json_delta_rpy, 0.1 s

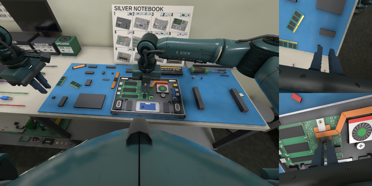R 451 -28 39, 0 0 -100, -3 -100 0, 8. L 398 374 101, 0 0 -100, -100 7 0, 16. Base. Head 0 52. Camera 105 0 439, 62 0 -78, 0 -100 0

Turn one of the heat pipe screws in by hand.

{"right": {"position": {"x": 0.0, "y": 0.1, "z": 0.0}, "rotation": {"roll": -0.4, "pitch": -0.2, "yaw": -12.5}, "grip": 0.00}}
